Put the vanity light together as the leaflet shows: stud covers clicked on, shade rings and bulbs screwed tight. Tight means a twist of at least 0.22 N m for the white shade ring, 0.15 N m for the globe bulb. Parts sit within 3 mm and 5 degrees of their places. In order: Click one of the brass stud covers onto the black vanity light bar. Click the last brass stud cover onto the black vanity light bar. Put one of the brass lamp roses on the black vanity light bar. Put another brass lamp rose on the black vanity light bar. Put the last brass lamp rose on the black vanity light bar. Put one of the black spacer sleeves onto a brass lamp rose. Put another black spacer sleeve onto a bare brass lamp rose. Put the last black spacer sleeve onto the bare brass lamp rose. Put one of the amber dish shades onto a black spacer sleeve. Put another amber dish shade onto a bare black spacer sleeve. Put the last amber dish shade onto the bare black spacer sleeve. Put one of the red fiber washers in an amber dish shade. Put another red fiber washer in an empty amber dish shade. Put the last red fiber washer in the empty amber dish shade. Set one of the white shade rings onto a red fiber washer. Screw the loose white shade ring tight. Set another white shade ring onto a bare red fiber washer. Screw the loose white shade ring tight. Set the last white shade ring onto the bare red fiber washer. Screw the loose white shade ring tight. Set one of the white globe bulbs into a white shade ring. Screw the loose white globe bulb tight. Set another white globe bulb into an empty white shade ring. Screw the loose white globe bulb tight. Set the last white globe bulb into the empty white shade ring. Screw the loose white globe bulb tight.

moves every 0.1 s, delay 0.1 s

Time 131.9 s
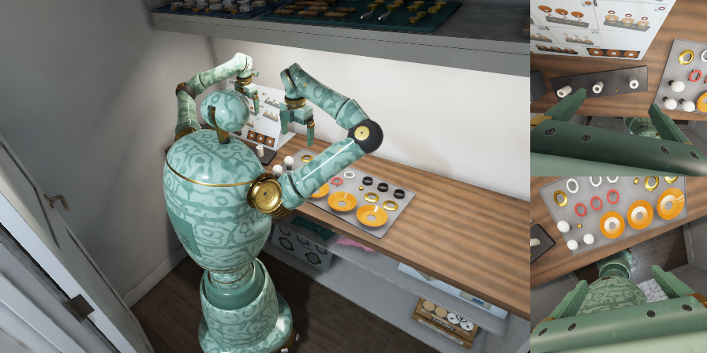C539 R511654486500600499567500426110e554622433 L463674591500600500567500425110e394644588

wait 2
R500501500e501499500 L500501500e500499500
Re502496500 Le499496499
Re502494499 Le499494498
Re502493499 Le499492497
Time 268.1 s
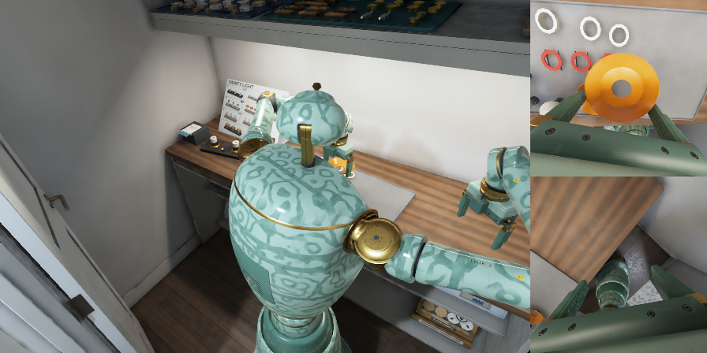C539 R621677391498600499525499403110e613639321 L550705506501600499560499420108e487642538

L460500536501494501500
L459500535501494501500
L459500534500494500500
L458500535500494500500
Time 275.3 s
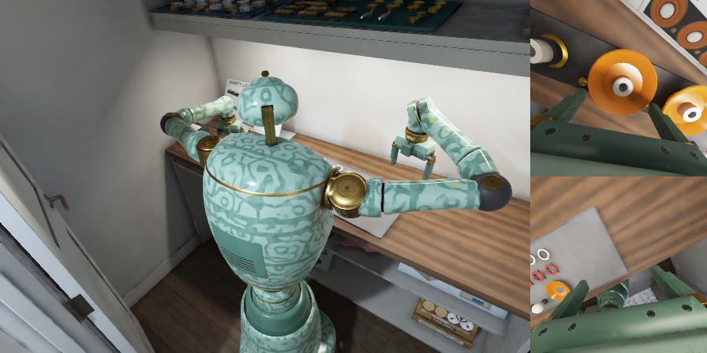C539 R599677456499600498556499417110e615639388 L437717587500600500595500468110e388652533

L530486479500504500500
L539493474500505501500
L543497471499505501500
L544499469499505500500e520495514
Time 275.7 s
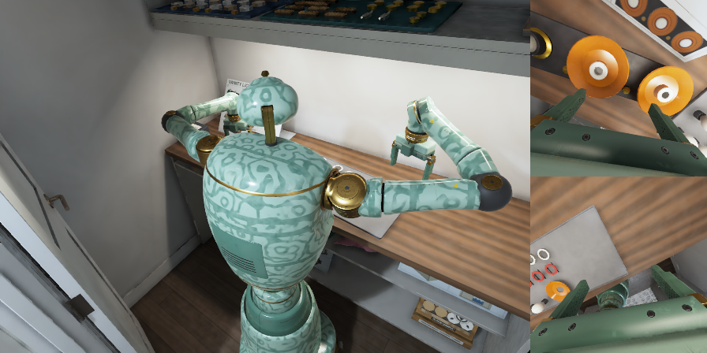C539 R599677456499600498556499417110e615639388 L449711579500600501593500464110e391651535

L544499468500505500500
L543499467500505500500
L543500466499506500500
L542500465499506500500
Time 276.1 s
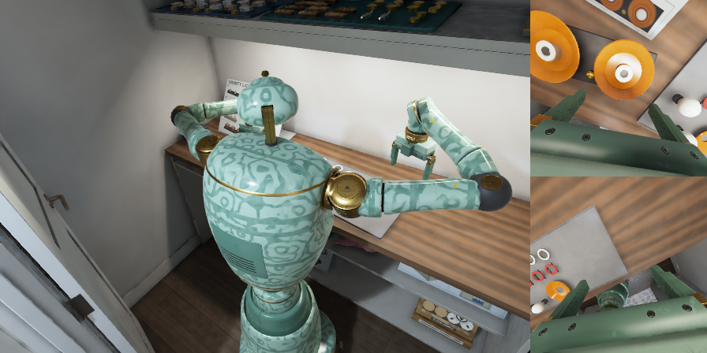C539 R599677456499600498556499417110e615639388 L468711566499600501590501457110e400649541

L541500464500506500500
L540500463500506499500
L539499462500506499500
L538499461500506500500
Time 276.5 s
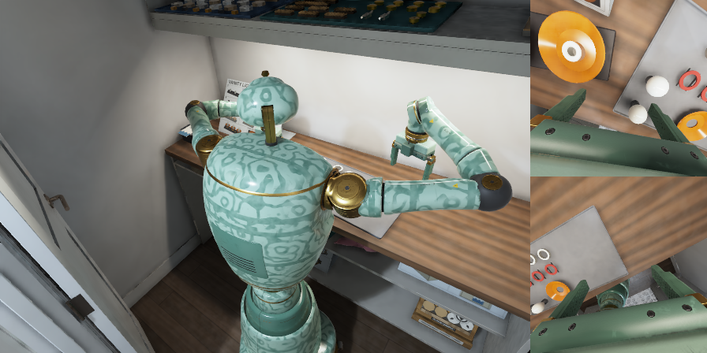C539 R599677456499600498556499417110e615639388 L486711550500600500586501449110e414648547

L536500460500506500500
L534500459500506500500
L533500458500506500500
L532500456500505500500
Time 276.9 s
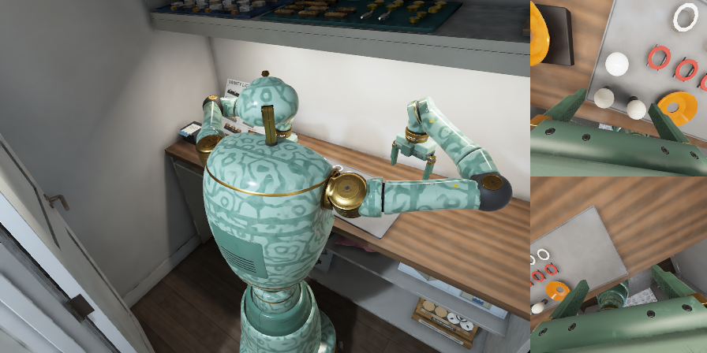C539 R599677456499600498556499417110e615639388 L502711533499600501581501442110e433646551

L531501455499505499500
L530504455499505499500
L530508456500505500500
L527514460500505500500
